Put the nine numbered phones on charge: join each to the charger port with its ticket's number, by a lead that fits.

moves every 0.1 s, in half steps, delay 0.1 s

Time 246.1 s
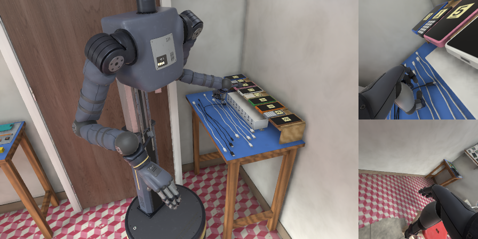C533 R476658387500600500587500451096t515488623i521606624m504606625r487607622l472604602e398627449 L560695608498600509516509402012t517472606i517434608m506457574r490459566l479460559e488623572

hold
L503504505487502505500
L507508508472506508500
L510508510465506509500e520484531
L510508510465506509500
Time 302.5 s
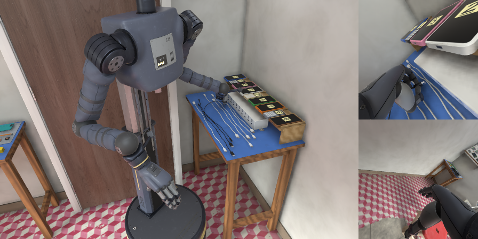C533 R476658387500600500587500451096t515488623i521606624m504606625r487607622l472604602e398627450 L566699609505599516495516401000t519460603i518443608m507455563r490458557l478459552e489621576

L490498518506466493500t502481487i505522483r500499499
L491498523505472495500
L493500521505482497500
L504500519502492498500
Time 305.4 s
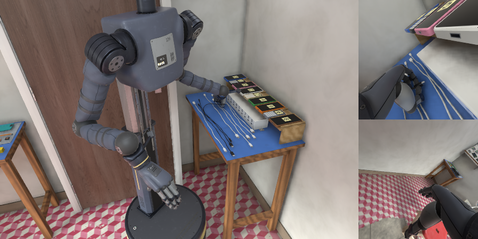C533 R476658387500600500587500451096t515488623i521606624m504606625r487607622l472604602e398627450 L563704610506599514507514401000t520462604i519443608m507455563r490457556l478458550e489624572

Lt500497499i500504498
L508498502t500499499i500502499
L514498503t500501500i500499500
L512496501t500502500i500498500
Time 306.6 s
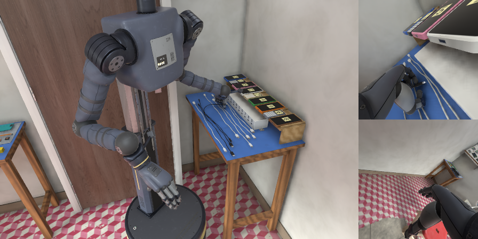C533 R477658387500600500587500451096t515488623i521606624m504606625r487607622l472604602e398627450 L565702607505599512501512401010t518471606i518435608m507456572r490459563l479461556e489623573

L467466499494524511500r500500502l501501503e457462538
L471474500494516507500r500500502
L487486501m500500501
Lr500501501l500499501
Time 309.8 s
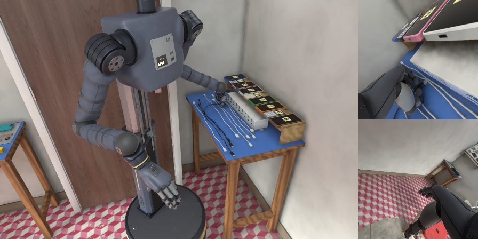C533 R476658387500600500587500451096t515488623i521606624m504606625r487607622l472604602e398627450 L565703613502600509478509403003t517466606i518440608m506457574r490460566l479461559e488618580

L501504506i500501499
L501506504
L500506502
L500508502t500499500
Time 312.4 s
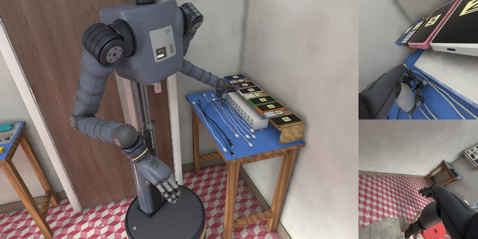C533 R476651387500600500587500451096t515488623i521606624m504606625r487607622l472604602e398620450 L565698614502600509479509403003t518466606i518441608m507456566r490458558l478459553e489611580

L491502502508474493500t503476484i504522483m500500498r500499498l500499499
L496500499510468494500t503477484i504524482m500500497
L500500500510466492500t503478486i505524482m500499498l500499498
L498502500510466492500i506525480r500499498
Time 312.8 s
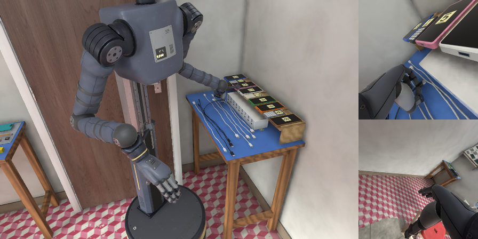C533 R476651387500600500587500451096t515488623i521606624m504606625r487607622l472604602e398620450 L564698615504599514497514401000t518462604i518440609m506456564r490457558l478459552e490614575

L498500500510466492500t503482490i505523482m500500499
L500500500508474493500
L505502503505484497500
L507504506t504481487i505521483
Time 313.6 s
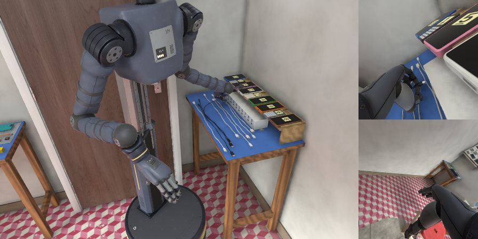C533 R476651387500600500587500451096t515488623i521606624m504606625r487607622l472604602e398620450 L565698616505597523524521405000t517460604i519443607m506455563r490457556l478458551e497620568

hold
L500504492
L498508483500504500500t503485491i504518487
L496508483502514502500t502489494i503514490
L497508487503524507500t502492496i503512492m500499500e483490513
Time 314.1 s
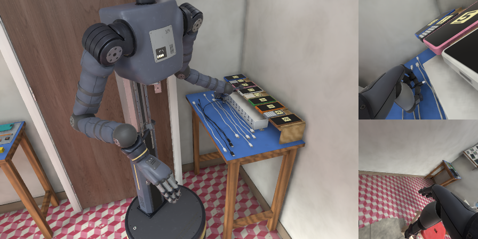C533 R476651387500600500587500451096t515488623i521606624m504606625r487607622l472604602e398620450 L564699614505597523521521405000t517460604i519443607m506455563r490457556l478458551e496620568

L496512489501522506500t501493497i502510493
L498516489502516502500t501494497i502509494
L499518494500508500500t501495498i502508495
L499518496t501496498
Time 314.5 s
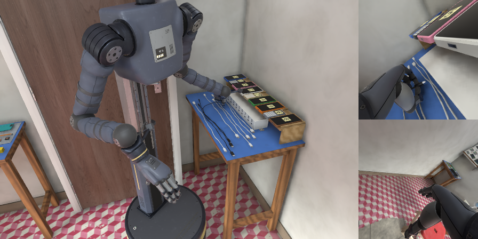C533 R476651387500600500587500451096t515488623i521606624m504606625r487607622l472604602e398620450 L564702612506597523507523403000t517461604i519443607m506454563r490457556l478458551e495619569

L500510498t501496499i501507495
Lt501494498i501508496
hold
Li501507496
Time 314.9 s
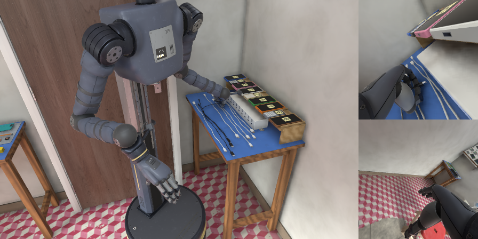C533 R476651387500600500587500451096t515488623i521606624m504606625r487607622l472604602e398619450 L564704611506597523507522403000t517461604i519443608m506454563r490457556l478458551e495619569

Li501508496
Lt501495498i501507496m500501500
L500500500t501500500i501502498m500501504r499501502l501501502
L500498500t500507501i499495499m500502507r500501505l501502505
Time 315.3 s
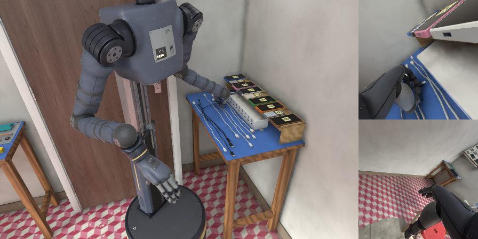C533 R476651387500600500587500451096t515488623i521606624m504606625r487607622l472604602e398619450 L564704611506597523507522403000t517461604i518443608m506455563r490457556l478458551e495619569

L500494498t500510504i499492500m500500506r500502509
L501494496t500510504i499492500m500500503r500502507l500501503
L500494492t500507502i499496501m500500502l500500502
L501496488t500505499i500499500m500501505l500500502
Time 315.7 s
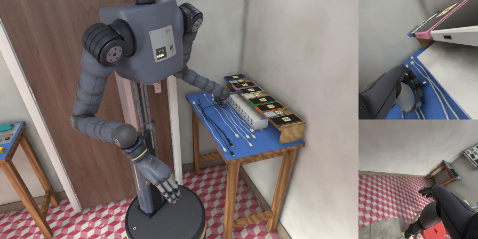C533 R476651387500600500587500451096t515488623i521606624m504606625r487607622l472604602e398620450 L564703611506597523507522403009t517470607i518436608m506456569r490459564l479460556e495619569

L501498486t500501499r500500501
L503496488500504502500t500499499m500500503l500500502
L502492492493510505500t500498500
L494484499486516507500
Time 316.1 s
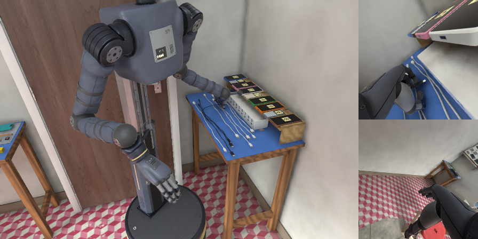C533 R476651387500600500587500451096t515488623i521606624m504606625r487607622l472604602e398620450 L564702608505597523506522403012t517473607i518435608m506457574r490460566l479460558e494619568

L476474505481522510500t500499500
L468470505481520510500
L477480501489512506500
L492492498
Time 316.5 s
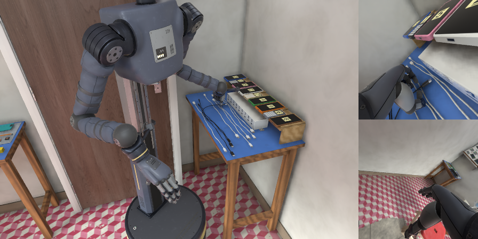C533 R476651387500600500587500451096t515488623i521606624m504606625r487607622l472604602e398619450 L560698608501599511491511401011t518471607i518435608m506457574r490460566l478460559e486614574

hold
L500500500
hold
hold
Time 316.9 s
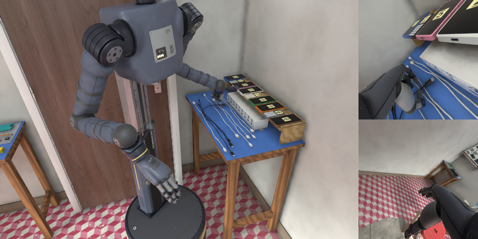C533 R477651387500600500587500451096t515488623i521606624m504606625r487607622l472604602e398619450 L559697608501600509490509401011t518471607i518435608m506457574r490460566l478460559e484613575

hold
L513512507498502500500t500498500i500502500
L524524511t500497499i500503499m500500499
L526528512496502499500t500499500i500501500m500499500
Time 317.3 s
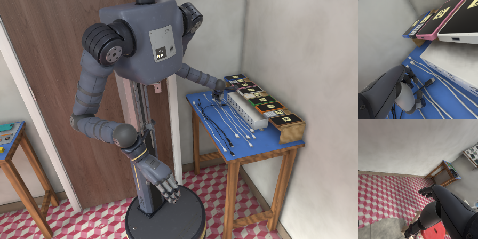C533 R476651387500600500587500451096t515488623i521606624m504606625r487607622l472604602e398619450 L561698609501600508489508401010t518470607i518435608m506457574r490460566l478460559e487613575

L519530508t500496498i501504498m500500499r500500499e528504504
L509524506t500501500i500500501m500500501r500501500
L502518500r500500501
Lt500502501r500500501
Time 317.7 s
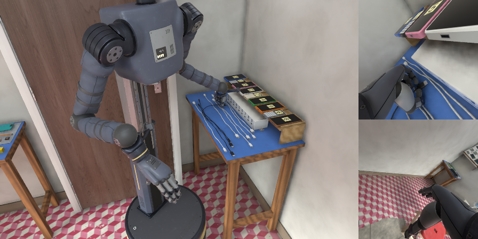C533 R477651387500600500587500451096t515488623i521606624m504606625r487607622l472604602e398619450 L564704610501600507488507401007t518468605i518437608m506457574r490460566l478460559e492615576

L500504500i500499500
L500504500
hold
Lt500497501i500505500
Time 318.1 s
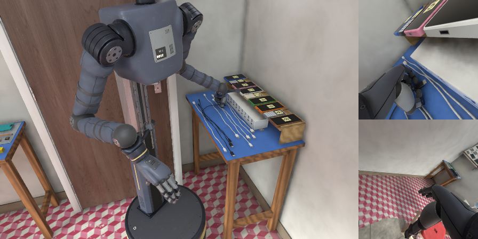C533 R476651387500600500587500451096t515488623i521606624m504606625r487607622l472604602e398619450 L564704610501600507488507401008t517469605i518436608m506457574r490460566l478460559e492615576

Lt500496501
Li501505500
Lt501500500i500501499
Lt501498499i501504498m500500499r500500499
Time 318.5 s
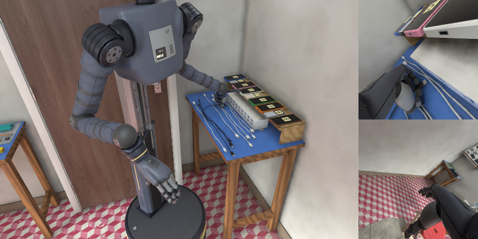C533 R476651387500600500587500451096t515488623i521606624m504606625r487607622l472604602e398619450 L564704610501600507488507401004t517467606i518440608m506457574r490460566l478460559e492615576

Lt501495498i501507497m500500497r500500497l501500498
Lt501493497i501508496
Lt501493497i501508496m500500497r500500497l501500497
Lt501493497m500500497r500500497
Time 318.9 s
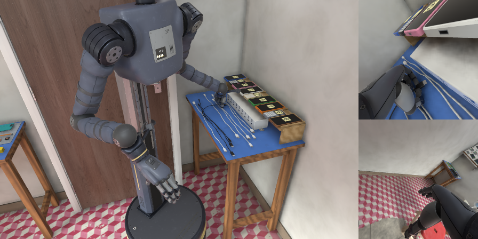C533 R476651387500600500587500451096t515488623i521606624m504606625r487607622l472604602e398619450 L564704610501600507488507401003t517466605i518442607m506457572r490460564l479460557e492615575

Lm500500497r500500497l500500498
Lm500500497r500500497l500500498
L500500502t501491497i502509496m500500497r500500497l500500498
L500488502t502486493i503514492m500500497l500499498
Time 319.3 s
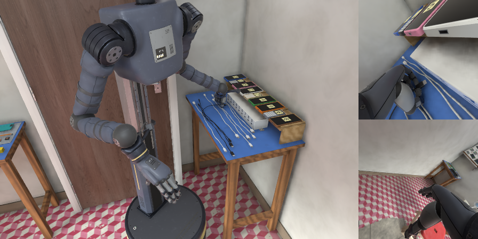C533 R476651387500600500587500451096t515488623i521606624m504606625r487607622l472604602e398620450 L564704610501600507488507401002t517466605i518441608m506456567r490460560l479460554e492615576

L500476502502496500500t502485492i503515491m500500497r500499498l500499498
L498474502507484495500t502484492i503516491m500500497r500499498l500499498
L498482500512472492500m500499498
L498488502514466491500i503516490r500499499l500499499
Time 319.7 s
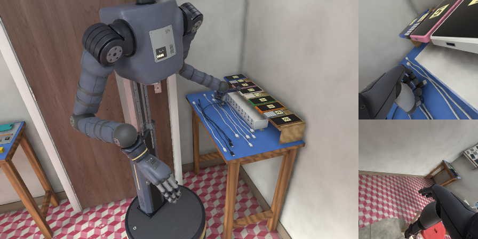C533 R476651387500600500587500451096t515488623i521606624m504606625r487607622l472604602e398620450 L564700611503599511499511401001t518465606i519442608m507456564r490459557l478459552e491616573

L499492506514466491500
L495494513512470492500
L496496520510478494500m500499499r499499499
L502498519507488497500
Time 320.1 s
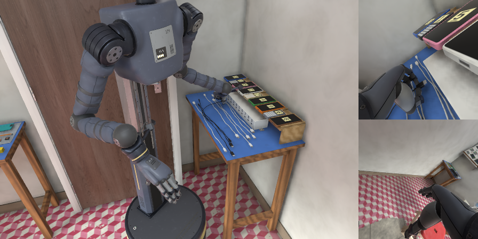C533 R477651387500600500587500451096t515488623i521606624m504606625r487607622l472604602e398619450 L563698613505598521521519404002t518465606i519442609m506455563r490458557l478458551e494619568

L511500515
L510500510
L505500505500500500500
hold
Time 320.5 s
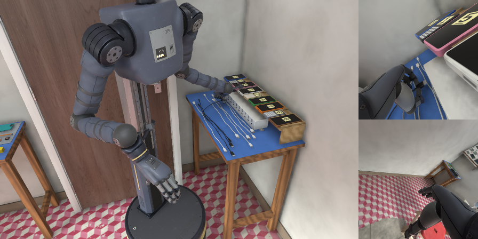C533 R476651387500600500587500451096t515488623i521606624m504606625r487607622l472604602e398619450 L565698616505597522523521405002t518465606i519442609m506455562r490458556l478458551e497619569

hold
L500500500
hold
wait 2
L512500503499500506500
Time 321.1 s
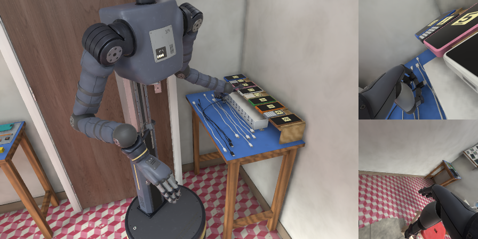C533 R476651387500600500587500451096t515488623i521606624m504606625r487607622l472604602e398619450 L565698616505597522523521405002t518465606i519442609m506455562r490458556l478458551e497619569

L521498505497500512500
L521498505498500510500
L514500503
L508500502500498502500
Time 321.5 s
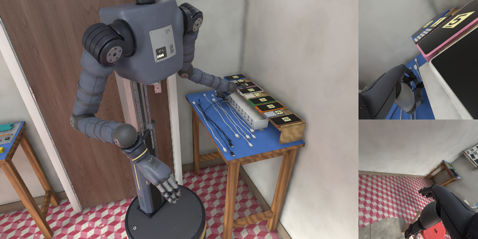C533 R477651387500600500587500451096t515488623i521606624m504606625r487607622l472604602e398619450 L568698617499598521522521405002t517465605i519442609m506455562r490458556l478458551e503620569

L506500501500494500500
L506500501500492500500
L510500502500492500500
L512500503500492500500
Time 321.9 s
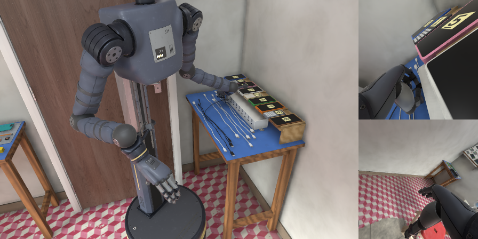C533 R476651387500600500587500451096t515488623i521606624m504606625r487607622l472604602e398619450 L569698617498598521526521406002t517465605i519442609m506455562r490458556l478458551e505620569

L512498503500492498500
L510498502
hold
hold
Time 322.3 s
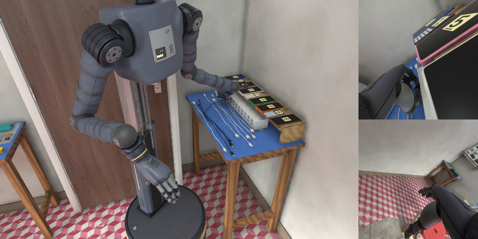C533 R476651387500600500587500451096t515488623i521606624m504606625r487607622l472604602e398619450 L569698617498598521530521407002t515464605i519442609m506455562r490458556l478458551e507621568

L512500503500492500500t505483491i504518487r500499499
L516500503500484500500t505481489i504520485
L518498504500484500500t506481489
L520498504500488500500
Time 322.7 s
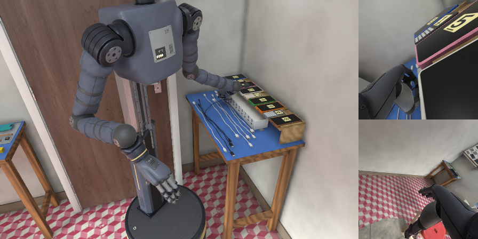C533 R476651387500600500587500451096t515488623i521606624m504606625r487607622l472604602e398619450 L569698617495598521538521410001t514464604i519442608m506455562r490457556l478458551e511621567

L521498505498490498500
L521498505498492498500
L521498505
hold
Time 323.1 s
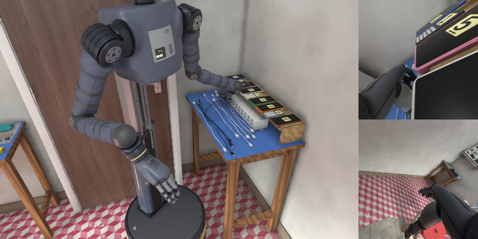C533 R476651387500600500587500451096t515488623i521606624m504606625r487607622l472604602e398619450 L570698617494598520543520412000t513464604i519442608m506455562r490457556l478458551e514621566

hold
hold
L524498503500496498500t510478487i505523482
L526498504500492498500t510477486i505524481
L530498505
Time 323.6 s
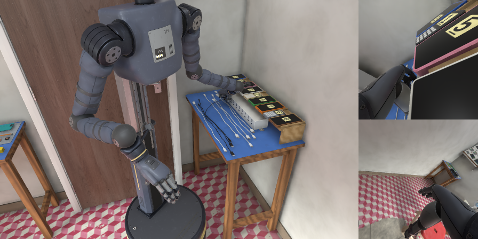C533 R476651387500600500587500451096t515488623i521606624m504606625r487607622l472604602e398619450 L570698617494598520546520414000t513463604i519442608m506455562r490457556l478458551e516621565

L531498507t508477485
L529498506
hold
hold
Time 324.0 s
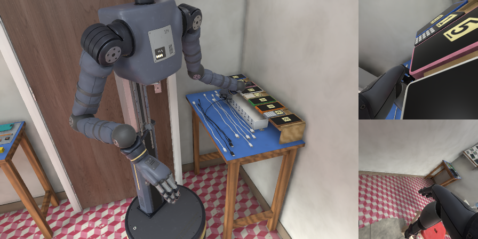C533 R476651387500600500587500451096t515488623i521606624m504606625r487607622l472604602e398619450 L571698618494598520547521414000t510462604i519442608m506455562r490457556l478458551e518621565

hold
L514498501t506488494i502514492
L506498499t500501500i500501500e496496507
Lt500502500i499499500e498496508
L504500499t500503500i497498500
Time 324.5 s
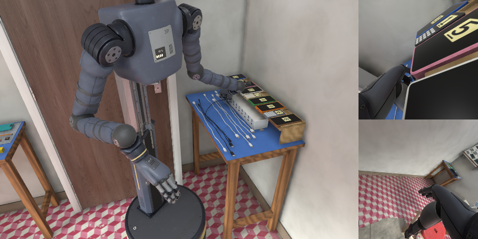C533 R476651387500600500587500451096t515488623i521606624m504606625r487607622l472604602e398619450 L571698617494598520547520414001t509463604i520441609m506455562r490457556l478458551e517621566

L487502495497508495500t500504501i499497499
L471504494494516489500t502505501i499496499m500501503r500501502l500501501
L470504495494522482500t505504501i499496499m500501506r500503503l500500503
L482500500492524480500t506502501r500502506l500501504
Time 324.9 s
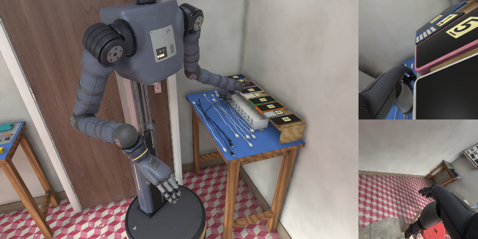C533 R477651387500600500587500451096t515488623i521606624m504606625r487607622l472604602e398619450 L569699616501598518541516410008t510468605i518437608m506455564r490458557l478459552e506621567

L489500502493526478500t506501501i499500500m500500506r500501504
L494502499492526480500i500501500m500500505l501503504
L497502497495518487500m500501505r500500502l501502503
Lr500500502l501501503
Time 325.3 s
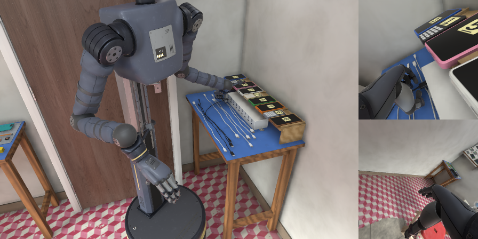C533 R476651387500600500587500451096t515488623i521606624m504606625r487607622l472604602e398619450 L567699616517598511527507404009t516470606i518436608m506456571r490460561l478460556e495619569

Lr500500502
L500500500r500500502l500500502
Lt501496500i501504500r500500503
Lt501495500i501505500r500500502
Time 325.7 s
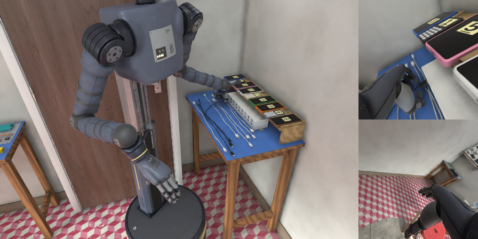C533 R476651387500600500587500451096t515488623i521606624m504606625r487607622l472604602e398619450 L567699616519598510524505403008t517469606i518437608m506457574r490460565l478461560e493618570

Li500505500
Lt500498500i500505500
Li501505500
Lt500498500i501505500
